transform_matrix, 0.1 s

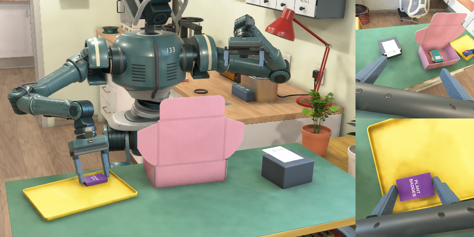R 524 -283 21, 40 11 -91, 28 -96 1, 73. L 353 264 308, 77 -30 -56, -38 -92 -4, 110. Base. Camera 1960 -426 697, -91 26 -32, 27 96 2
right matrix: 0.873 0.276 0.403 0.524 0.252 -0.961 0.111 -0.283 0.418 0.005 -0.909 0.021; gripper: 0.073
left matrix: 0.509 -0.385 0.770 0.353 -0.245 -0.922 -0.299 0.264 0.825 -0.036 -0.564 0.308; gripper: 0.110
base: 0.000 0.000 0.000

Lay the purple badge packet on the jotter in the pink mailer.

right gripper: 0.070
